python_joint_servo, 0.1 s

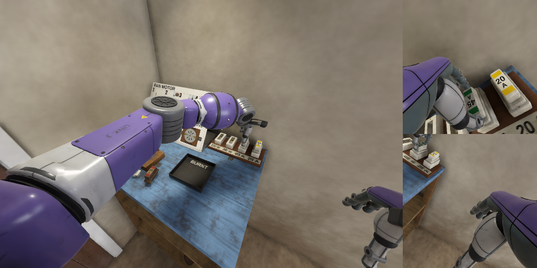R joints 90 55 -50 141 -127 102 -111, 433 -162 983, 0 0 -100, 100 0 0, 96, tips 15 -12 123, 21 106 124, 4 106 125, -13 107 122. L joints 117 21 -99 52 69 -50 44, 737 137 890, 0 0 -100, -100 -2 0, 33, tips 15 -13 124, 16 -77 125, 6 -45 63, -10 -43 55. Torso joints 389. Base. Head 31 35. Camera 174 46 1287, 70 43 -57, 52 -85 0
right.servo_j([1.566, 0.955, -0.874, 2.454, -2.209, 1.779, -1.942])
right.gripper.move(0.096)
right.move_thumb(0.015, -0.012, 0.123)
right.move_index(0.021, 0.106, 0.124)
right.move_middle(0.004, 0.106, 0.125)
right.move_ring(-0.013, 0.107, 0.122)
left.servo_j([2.035, 0.358, -1.735, 0.912, 1.213, -0.875, 0.760])
left.gripper.move(0.033)
left.move_thumb(0.015, -0.013, 0.124)
left.move_index(0.016, -0.077, 0.125)
left.move_middle(0.006, -0.045, 0.063)
left.move_ring(-0.010, -0.043, 0.055)
torso.move(0.389)
base.move(0.000, 0.000, 0.000)
head.move(0.547, 0.603)

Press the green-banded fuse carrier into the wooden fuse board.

right.servo_j([1.567, 0.954, -0.874, 2.454, -2.208, 1.780, -1.941])
left.servo_j([2.037, 0.364, -1.735, 0.923, 1.206, -0.879, 0.766])
left.gripper.move(0.018)
left.move_thumb(0.017, -0.040, 0.120)
left.move_index(0.019, -0.052, 0.119)
left.move_middle(0.006, -0.044, 0.064)
left.move_ring(-0.010, -0.042, 0.056)
